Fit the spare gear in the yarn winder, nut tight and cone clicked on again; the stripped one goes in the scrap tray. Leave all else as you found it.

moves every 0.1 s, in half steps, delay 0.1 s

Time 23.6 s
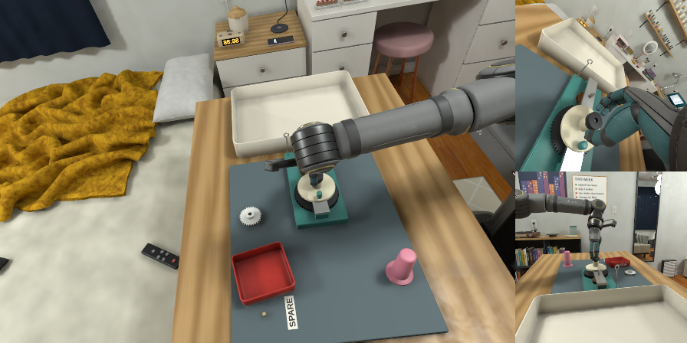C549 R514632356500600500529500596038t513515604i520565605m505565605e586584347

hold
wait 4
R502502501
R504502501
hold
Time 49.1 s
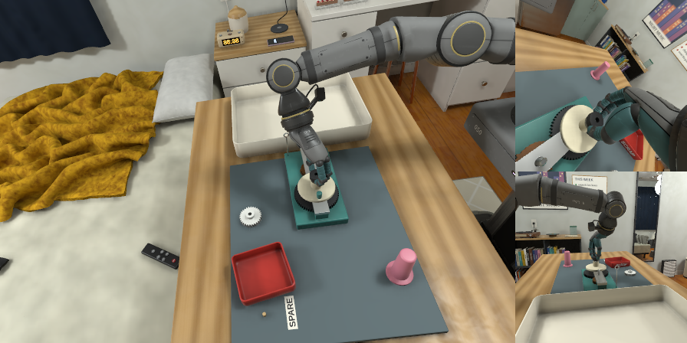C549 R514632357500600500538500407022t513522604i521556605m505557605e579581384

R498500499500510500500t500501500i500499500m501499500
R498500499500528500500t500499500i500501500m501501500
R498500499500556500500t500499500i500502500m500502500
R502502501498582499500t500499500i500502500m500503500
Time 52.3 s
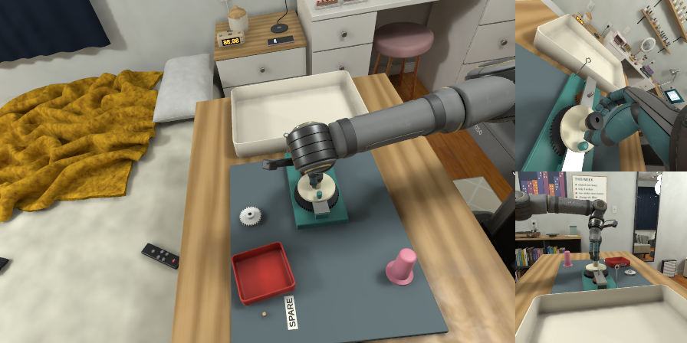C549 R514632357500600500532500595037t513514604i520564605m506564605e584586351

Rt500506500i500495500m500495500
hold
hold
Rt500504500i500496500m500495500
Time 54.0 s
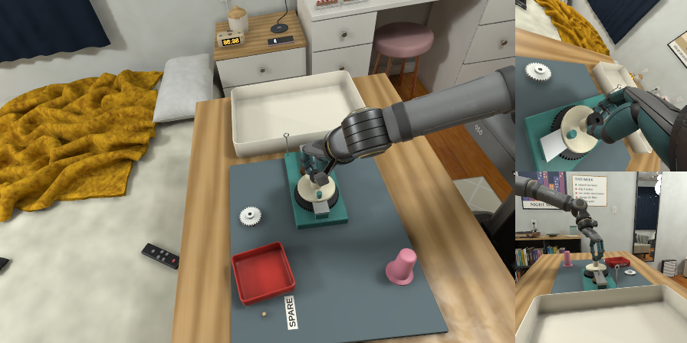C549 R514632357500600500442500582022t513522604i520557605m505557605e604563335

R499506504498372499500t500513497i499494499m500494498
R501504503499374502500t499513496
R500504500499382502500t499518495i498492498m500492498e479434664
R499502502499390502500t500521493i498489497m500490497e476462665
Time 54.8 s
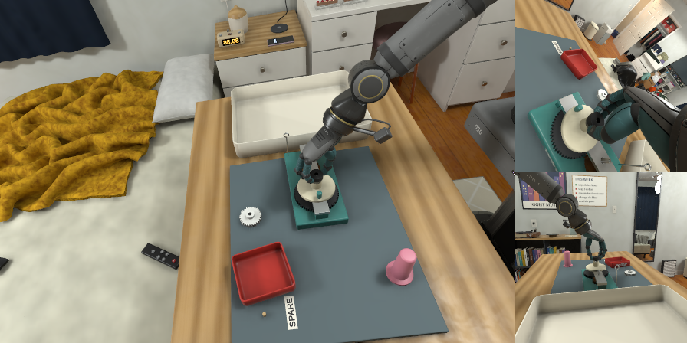C549 R515632357501600502409502458022t513523604i520557605m504557605e602542377

R497500501494374501500
R497500501496372499500t502523492i499490497m501489496
R497500501496372499500t502522492m501490496
R497500501497372498500t501521493i499492498m501491497
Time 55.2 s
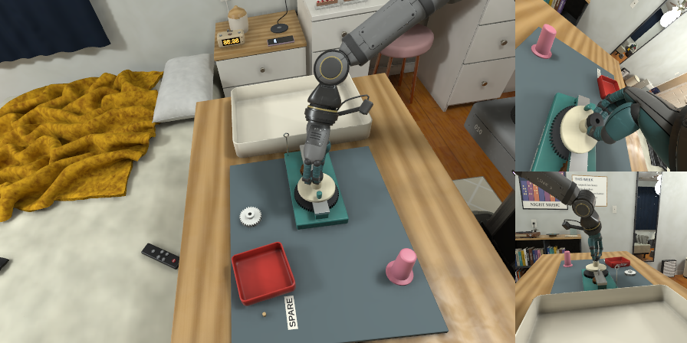C549 R514632357500600501461501408022t513521604i520556605m505556605e594553393

R497500501498382499500t500520494m500492497
R497502501498398499500t500519494i498493498m500493497
R500502500500430500500t499518495i498493498m500494498
R502502501500462500500t498516495i498493498m500495498
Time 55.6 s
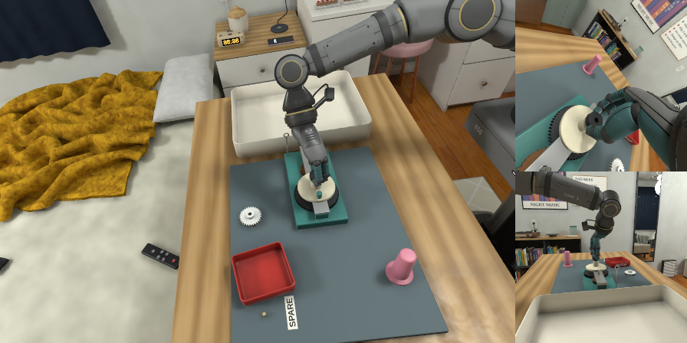C549 R514632357500600500527500404022t515521604i520557605m505556605e582573389

Rt497515496
Ri499493498
Rt497517495i499492498m500493497
Rt498518494
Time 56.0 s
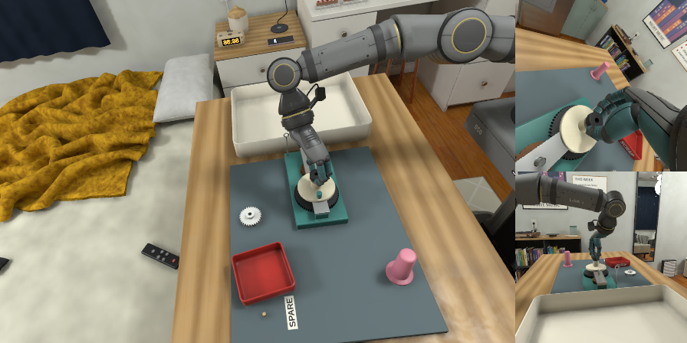C549 R514632357499600500538500407023t514521604i520557605m505556605e579580385

R500502500499504497500t499509498i499496499m500496499
R500502500499512497500t501500500i499500500m500500501
R498502499501534498500t500499500i500501500m500501500
R500502500500562500500t500498500i500502500m500502500
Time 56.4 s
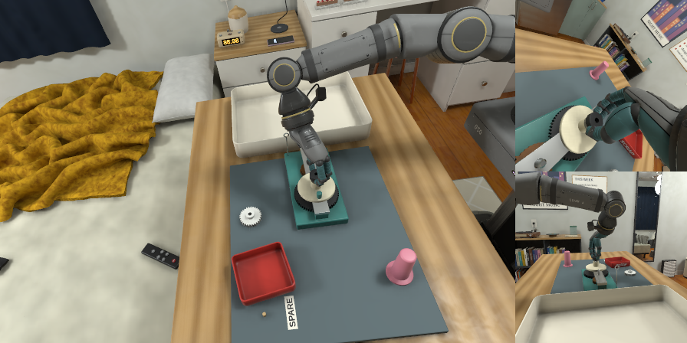C549 R514632357500600500535500406025t514520605i520557605m505557606e580580385

R502502501500588500500t500498500i500502500m500503500
R503502502498608499500t500498500i500504500m500504500
R503502502498622499500t500495500i500505500m500506500
R503504502500630500500t499496500
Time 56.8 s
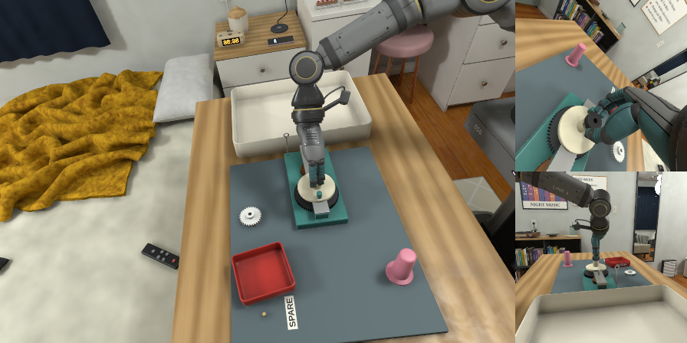C549 R514631357500600500484500401031t514517605i520561605m506560605e587563393

R503504502500632500500t499498500
R503506502501630498500
R501506503500626500500
R499504502502618501500
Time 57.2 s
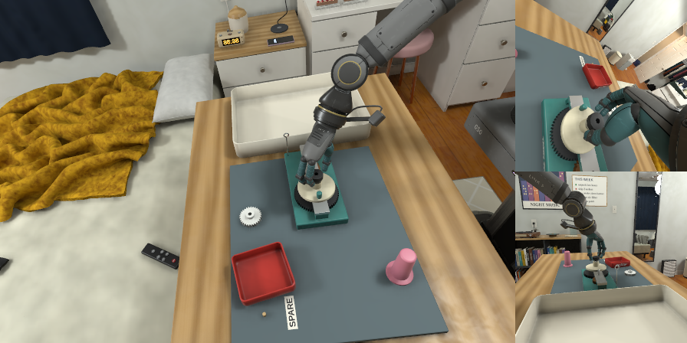C549 R515632357501600500419501441037t513514605i520564605m506564605e598547389

R499500502501610503500e541476354
R498498499501606503500e537498344
R497498501502610501500
R497498501502616501500
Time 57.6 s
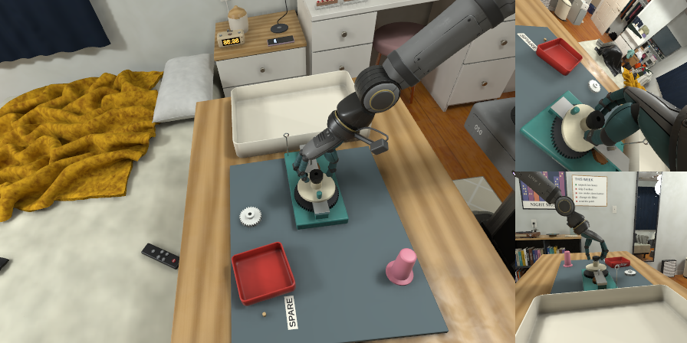C549 R515633357502600499400502503037t513514605i520564605m506564605e604542366

R496494499505622503500e522576349
R495494497505628503500
R497496498506630502500
R497500498506632499500
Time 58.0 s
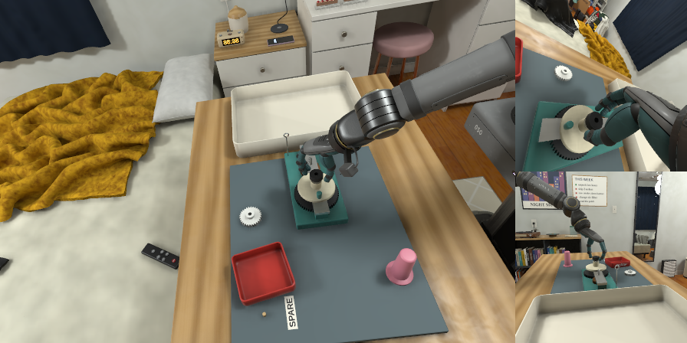C549 R514632357500600498427502568037t513514605i520564605m506564605e607552341

R499502497504632498500
R501504498503628499500
R503506499501610498500
R502506501501592498500
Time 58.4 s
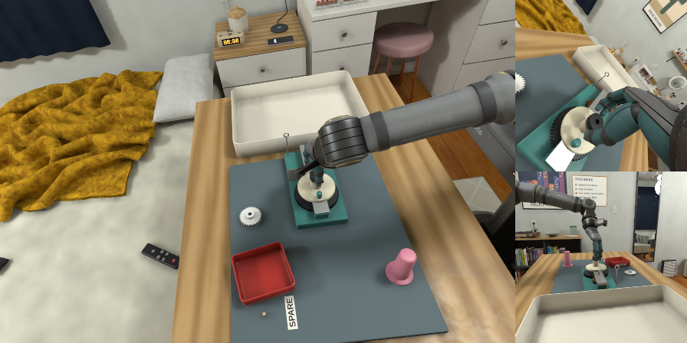C549 R514631357499600500495500600037t513514605i520564605m506564605e597571337

R503504502501564498500
hold
R505502503498514499500
hold
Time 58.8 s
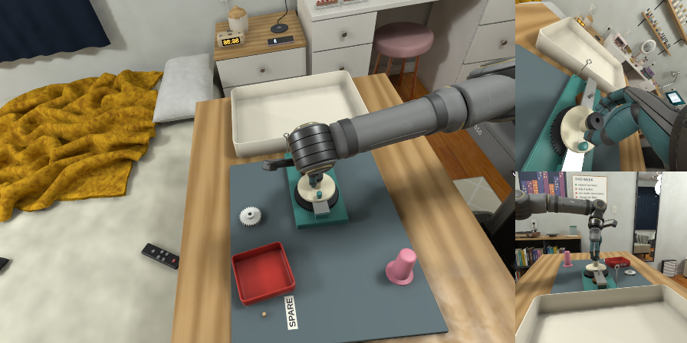C549 R514631357500600501530499595037t513514605i520564605m506564605e585585350

hold
Rt500502500i500499500m500499500
Rt500506500i500495500m500495500
hold
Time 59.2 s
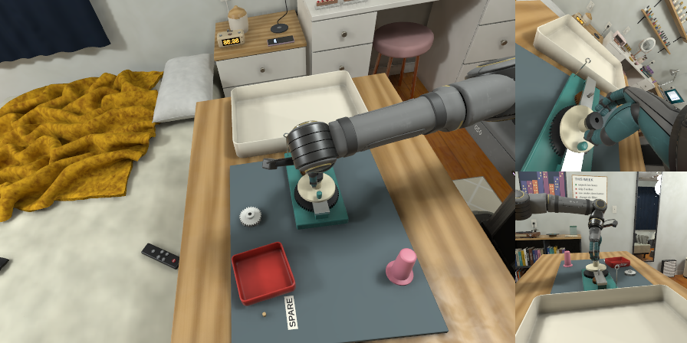C549 R514632357500600500531500595036t513515605i520563605m506564605e585585351

Rt500505500i500495500m500495500
Rt500505500i500495500m500495500
Rt500510498i499495499m500495498
Rt502526490i498488496m499488495
Rt505539480i497481493m499482491
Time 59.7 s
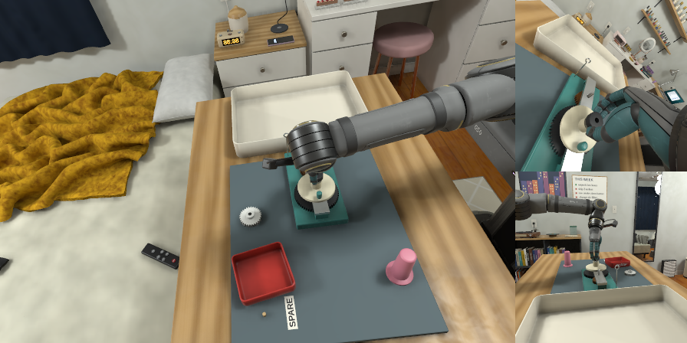C549 R514632357500600500531500595024t513521605i520558605m506558605e585585351

R499502502t505535483m499484493
R499502502500486500500t504529488i498484495m500486494
R498502503500466500500t503522492i498487496m500489496
R501500503499434502500t503523492m500488496
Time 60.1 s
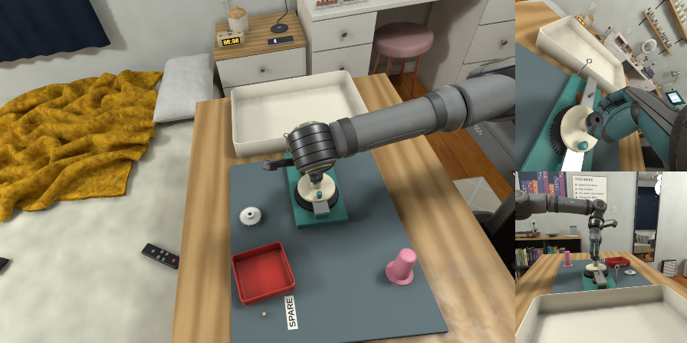C549 R514632357500600500528500596022t512523604i520557605m505557605e585585350

R501500503499406502500t503520493i498489497m500490497
R501500503502384501500t503519494
R501502503502374501500
R501502503502370501500t503518494i499491498m500492497
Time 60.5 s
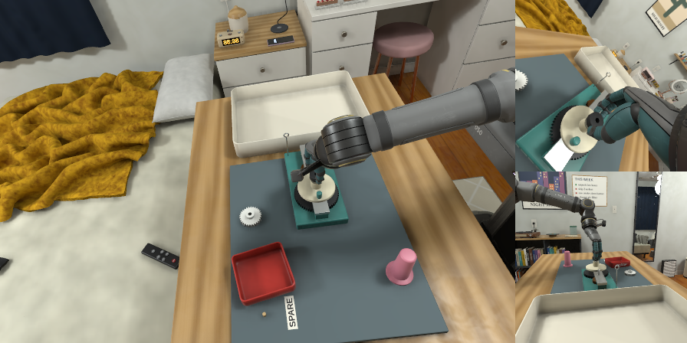C549 R514632357500600499474501596022t512522604i520557605m505557605e598570337

R499502502500370500500
R499504502500372500500t502518495m500493498
R499506502500372500500
R500504500499376502500t501519494
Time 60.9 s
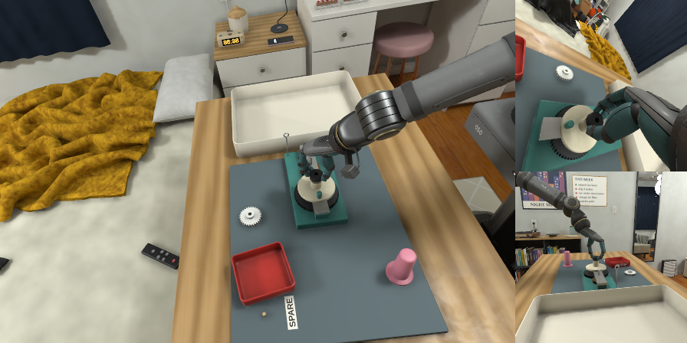C549 R514632357501600500414501552023t514522604i520557605m505556605e607552341

R500504500499384502500e479442660
R500502500499392502500e475470659
R498502499500394500500t500520494i498489497m500491497e472494650
R498502499498390499500t501521493i498488497m500490496
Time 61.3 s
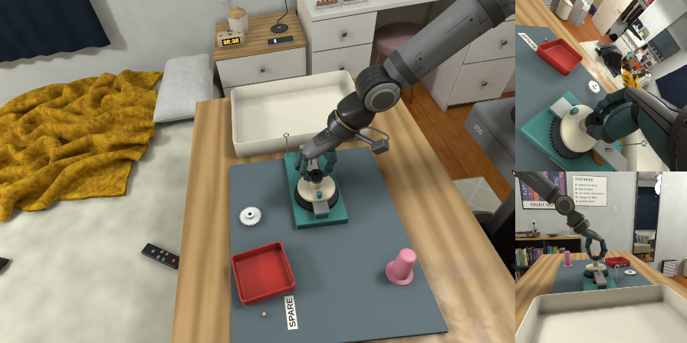C549 R515632357500600501401501486022t514523604i521558605m505557605e604542366

R498502499496384499500e463538627
R497500501496378499500
R498500499496372499500
R498500499496370499500t502520493i498490497m500491497
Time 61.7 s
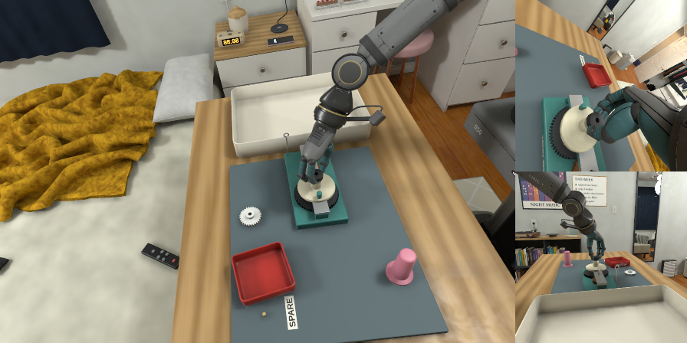C549 R514632357500600502432501426022t513522604i520557605m505556605e598546388

R498500499496370499500t501519494i498491497m500493497
R500502500497372498500t501518495i499492498m500494498
R500502500498386499500m500495498
R499502502499404497500t500518495
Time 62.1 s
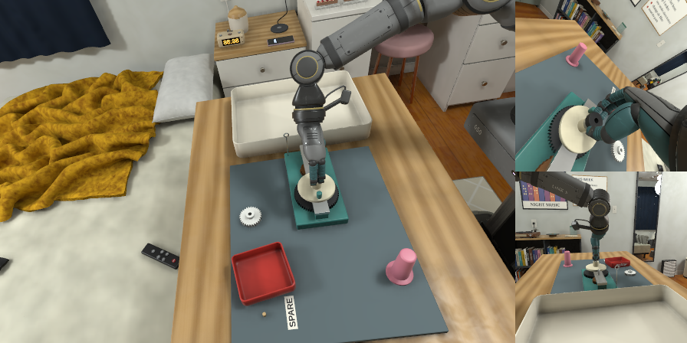C549 R514631357499600500502500400023t514521605i520557605m505556605e587563393

R502502501499436497500t499517495
Ri498492498
Rt498516496m500495499
Rt499516495m500495498
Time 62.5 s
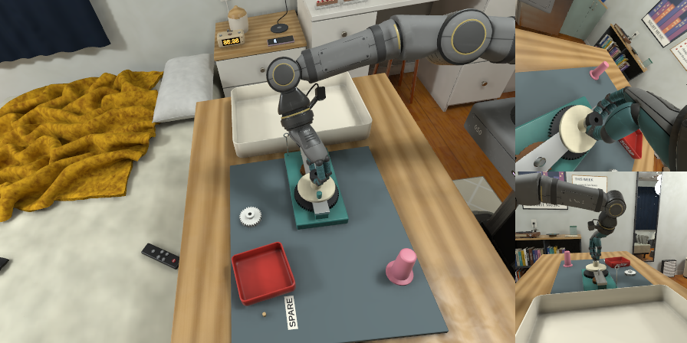C549 R514631357500600500537500407023t514522604i520557605m505556605e579581384

hold
Rt500515496i499492498m500495498
R500502500500504500500t500506498i500497499m500498499
R500502500500512500500t500499500i500501500m500501500
R500502500500538500500t500499500
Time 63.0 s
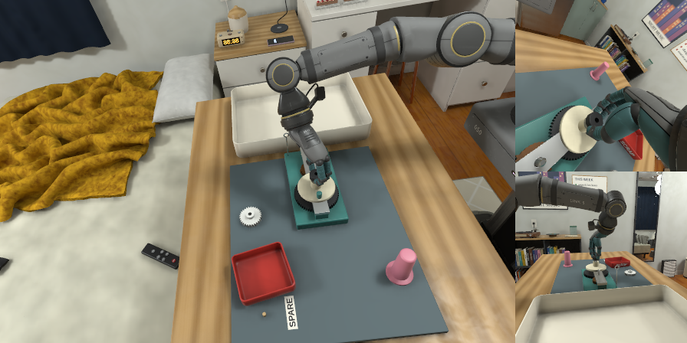C549 R514631357500600500537500407023t514521604i520557605m505557605e579581384

R500502500500566500500t500499500i500502500m500502500
R502502501500590500500t500499500i500503500m500503500
R503500502500608500500t500496500i500505500m500505500
R503502502500618500500t500495500i500505500m500506500
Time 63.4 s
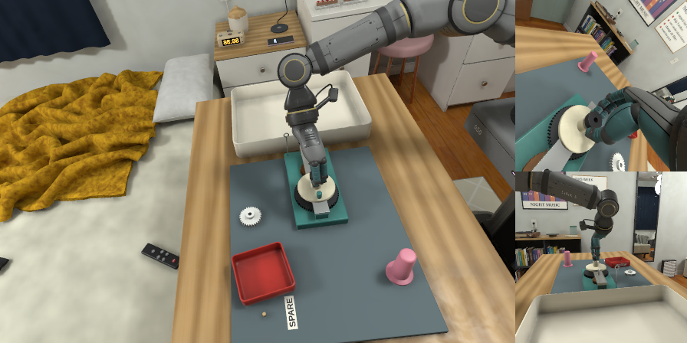C549 R514631357500600500506500400028t513518605i520560605m505559605e584568391

R503502502500626500500m500504500
R503504502500628500500t500498500
R502506501500628500500
R501506503502626501500t500501500
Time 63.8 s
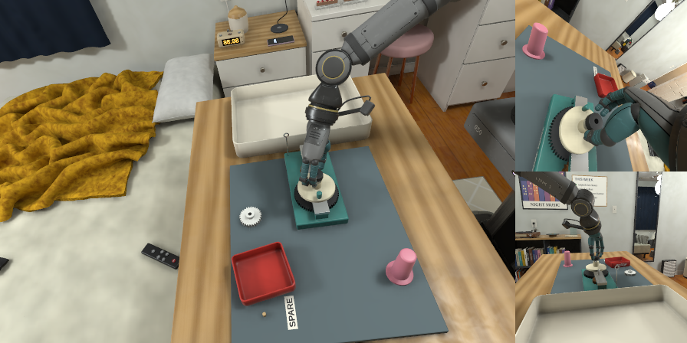C549 R514631357501600500439501421038t513514605i520564605m505564605e596550392

R499504502502618501500
R499500502501610503500e541474354
R498498499501606503500e538498347
R497498501501606503500
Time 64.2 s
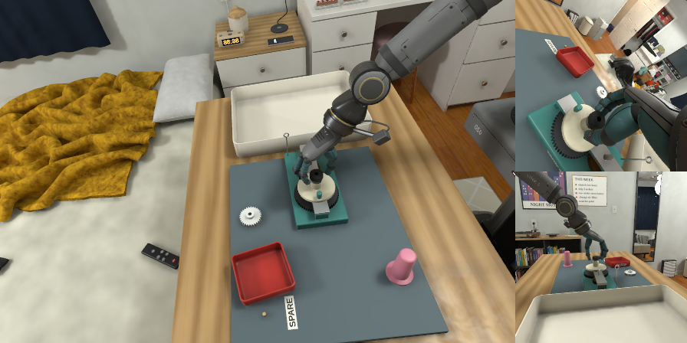C549 R515632357502600500402502480037t513515605i520564605m505564605e603542372

R496498499503612502500
R496494499503618502500e522572353
R497494498506624502500
R497496498506628502500
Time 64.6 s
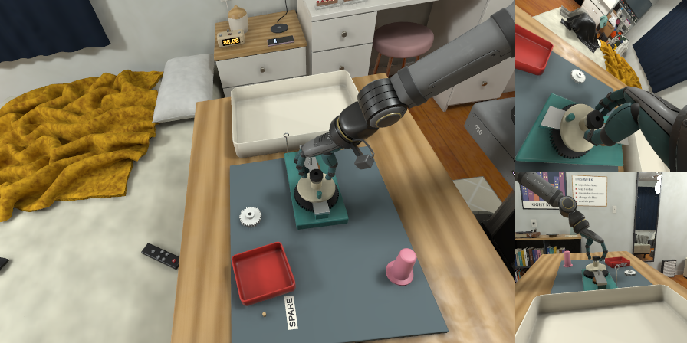C549 R514632357501600498410502544037t513515605i520564605m505564605e607548346

R499500497504628501500
R499502497503628499500
R501504498503622499500
R500506500501610498500
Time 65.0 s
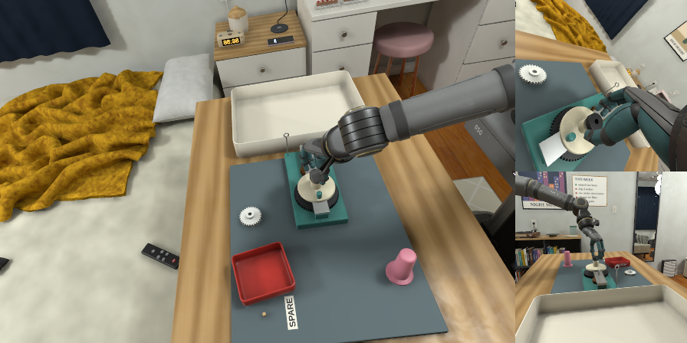C549 R514631357499600499465501594037t513515605i520564605m505564605e602565335

R502506501501586498500
R503504502501550498500
hold
hold
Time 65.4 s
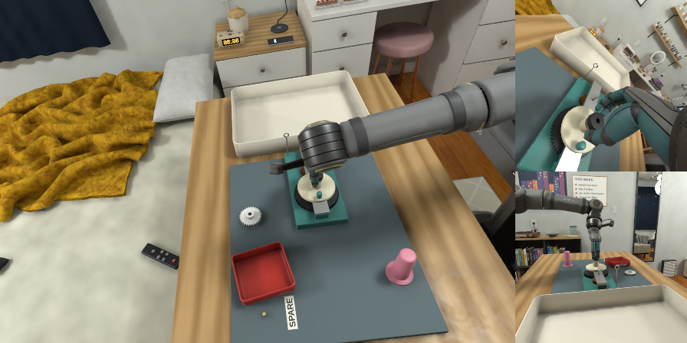C549 R514632357500600500519500598037t513515605i520564605m505564605e589580344

hold
R501502503498500499500
hold
hold
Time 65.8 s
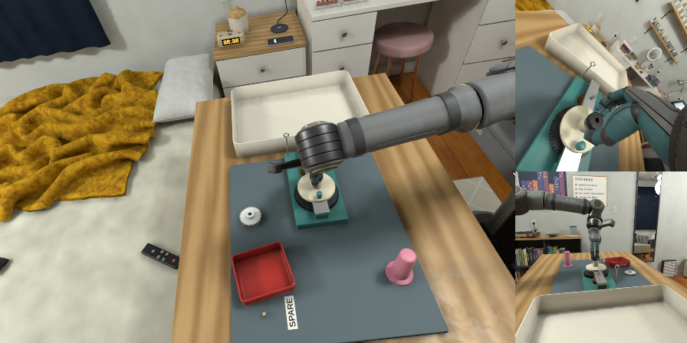C549 R514631357500600500521500598037t513515605i520564605m505564605e588580345

Rt499505500i500495500m500495500
hold
Rt500505500i500494500
Rt500505500i500494500m500495500
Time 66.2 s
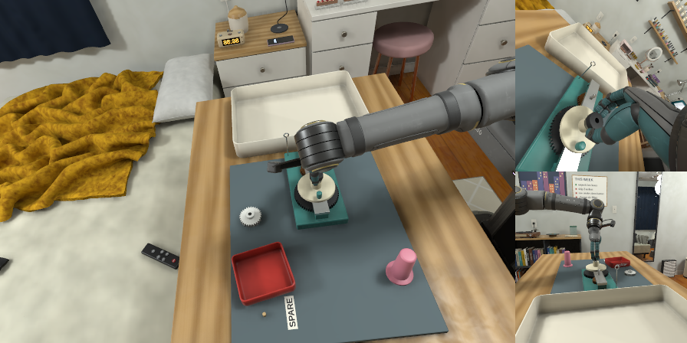C549 R514631357500600500521500598029t512519605i520560605m505560605e588580345

Rt500504500m500496500
Rt501510498i499495499m500496499
Rt503526490i498488496m500489495
Rt504536483i497482493m499484492
R499502502500490500500t504531486i498484494m499486494
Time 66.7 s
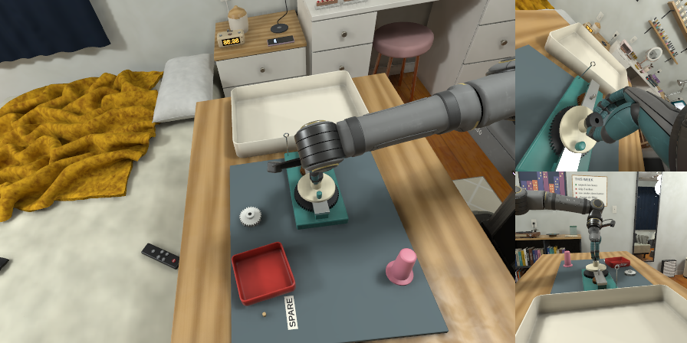C549 R514631357500600500521500598023t512521604i520557605m505557605e588580345

R499500502500468500500t504530487i498483494m500485494
R501500503499438502500t503528489i498485495m501486495
R501500503499404502500t503525491i498486496m501488496
R501500503499380502500t503522493i497489497m500489497
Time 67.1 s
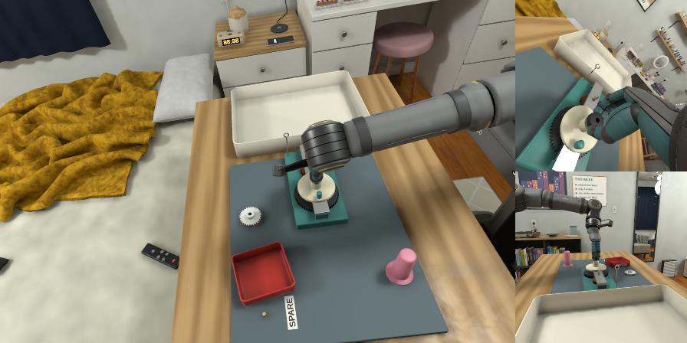C549 R514631357500600500505500600021t512523604i521556605m505557605e592576341

R501500503502366501500t503518495i498491498m500491497
R501500503502362501500t503515496i498493498m500493498
R501502503500360500500t501512497i499494499m500495498
R500502500500366500500t500510498i499495499m500497499
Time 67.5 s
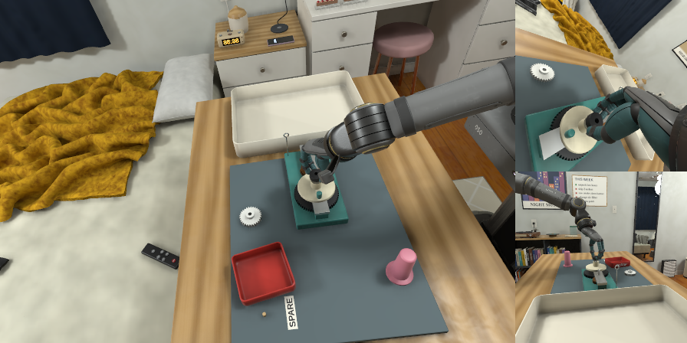C549 R514631357500600500437501577023t513521605i520556605m505556605e606558337

R500500500500376500500
R500500500499384502500t500513496i499492498m500495498e483438655
R500500500499392502500t500515496i499491498m500493498
R499498502499396502500t500516495i499490497m500492497e474486654
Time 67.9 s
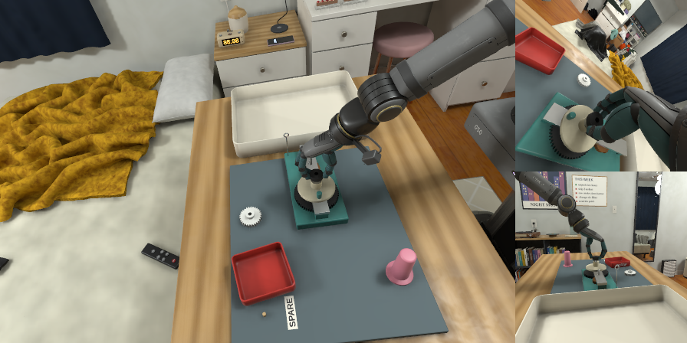C549 R514631357501600500401501513023t513522605i520558606m505557605e606543358

R497498501499394502500t501518495i498489497m500490497
R498498499497384501500t501519494e465532634
R497496501496372499500i498489497
R497496501496364499500
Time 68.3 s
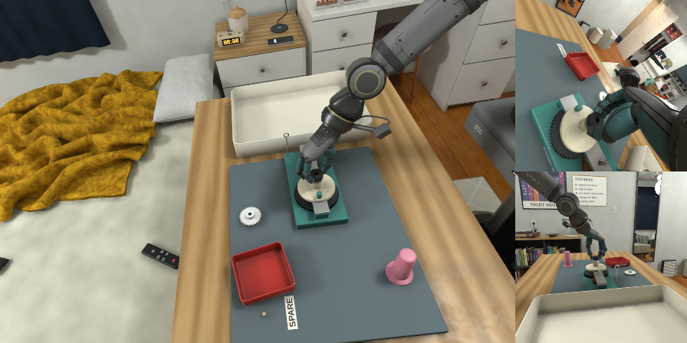C549 R514631357501600502412502452022t513522604i520557605m505557605e601543382

R498496499496360499500
R499498502497360501500t502518495i498491498m500492497
R499502502497366501500t502517495i498492498m500493497
R499504502498384499500t501515496i498493498m500494498
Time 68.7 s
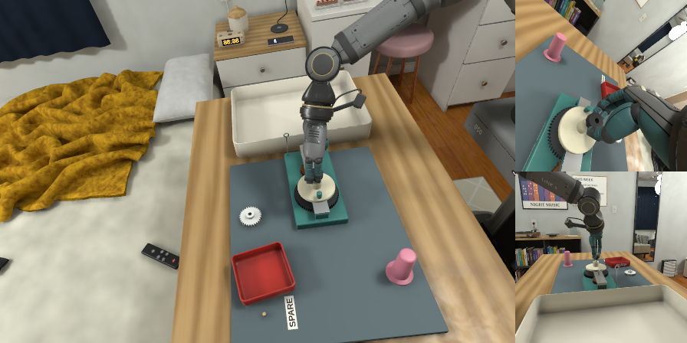C549 R514630357500600500475500403022t513521604i521556605m505556605e590558394

R502506501500406500500t501514496i499493498m500495498
R502506501501440498500t500513497
R503504499t500514496i499492498
R503502499t501516495i499491497m500493497
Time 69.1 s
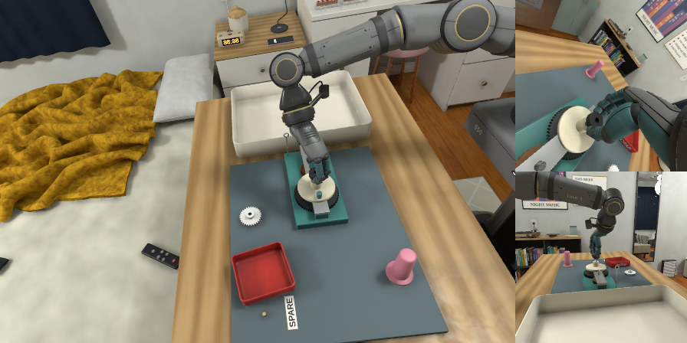C549 R514630357500600499534499406023t513521604i520557606m505557605e580578386

Rt501517495m500492497
Ri498491497
Rt502520493i498490497m499491496
Rt502522493i498489497m499490496
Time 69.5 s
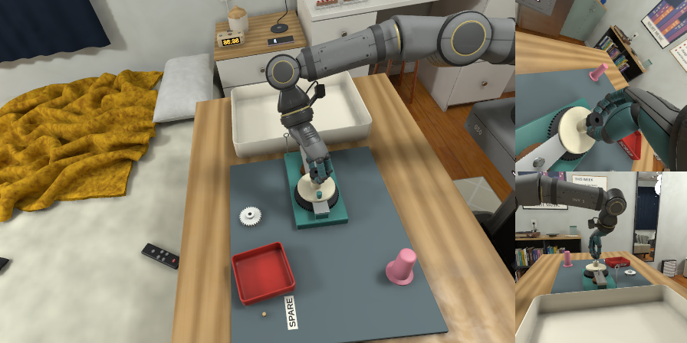C549 R514630357500600500537500407022t513522604i521557605m506557605e579581384

Rt502523492i498488497
Rt502523492m500489496
Rm500490496
Rt502521493
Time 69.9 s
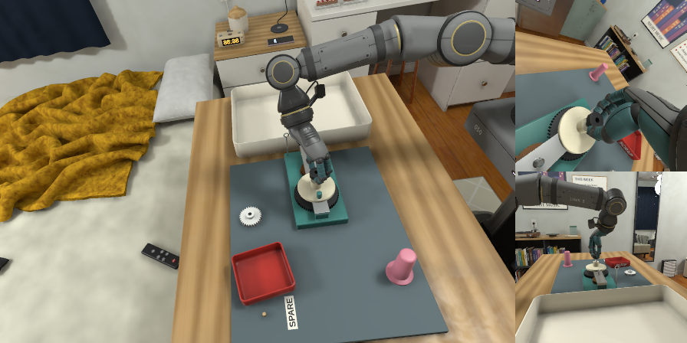C549 R514630357500600500537500407022t513522604i521557605m505556605e579581384

R500500500t501519494i498489497m500491497
R506488494500502500500t501518495i498490497m500492497
R517478485500506500500t501517495i498491497
R537494470500512500500t501516496i498491498m500493498
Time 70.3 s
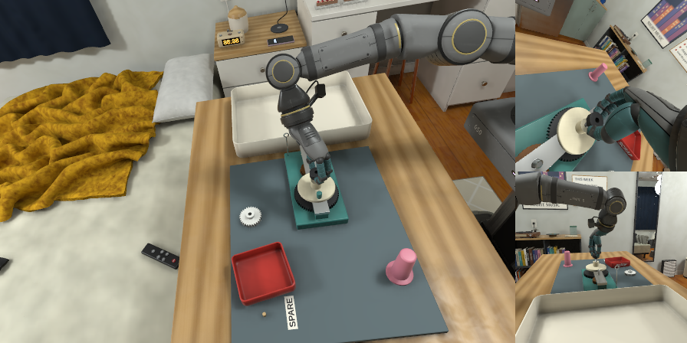C549 R514629356500600500537500407022t513522604i520557605m505556605e579581384

R556526453500518500500t501515496i499492498
R572554440500522500500t501516496
R577566436500524500500
R578568434500522500500t501515496
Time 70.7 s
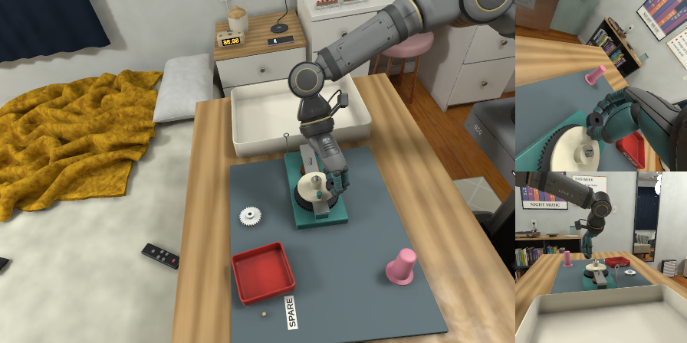C549 R523633348500600500527500404023t513522604i521557605m505557605e585566390

R574570437500522500500
R561570449500520500500t501513496i498492498m501494498
R542568466498516499500
R521558483498510499500
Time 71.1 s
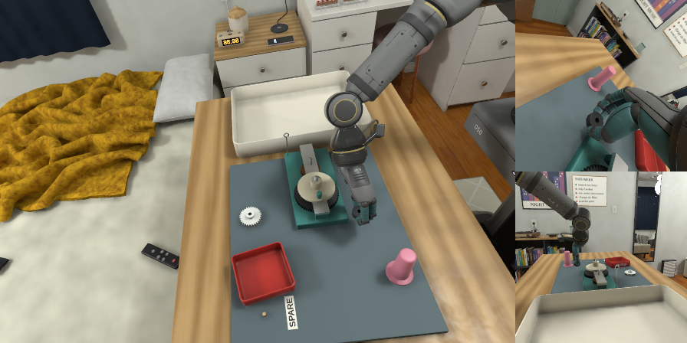C549 R535644338500600501514501401023t513521604i521557605m505557605e589558391

R509546494t501516496i498491498m500493498
R503530499t501519494i498490497m499491497
Rt501520494i498489497
hold
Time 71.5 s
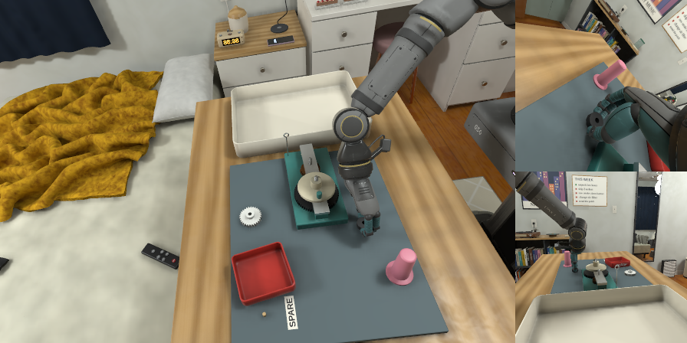C549 R537652336500600500511500401022t513522604i520557605m505556605e588561391

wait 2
Rt501511497i499494498m500495498
Rt500501500i500499500m500499500
Rt500499500i500501500m500501500
Rt500499500i500502500m500502500
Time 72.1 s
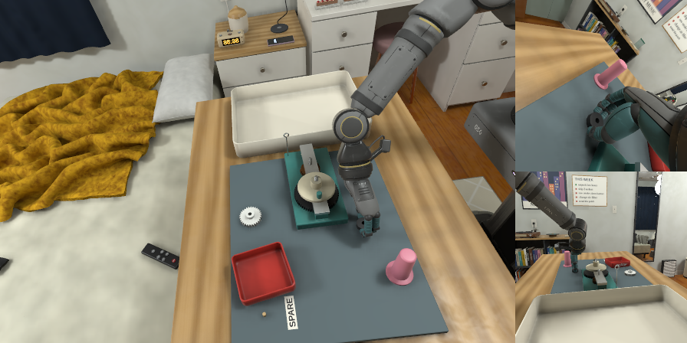C549 R537652336500600500511500401023t512521604i520557605m504557605e588561391

Rt500499500i500502500m500502500
Rt500498500i500503500m500503500
Rt500493500i500507500m500508500
Rm501507500
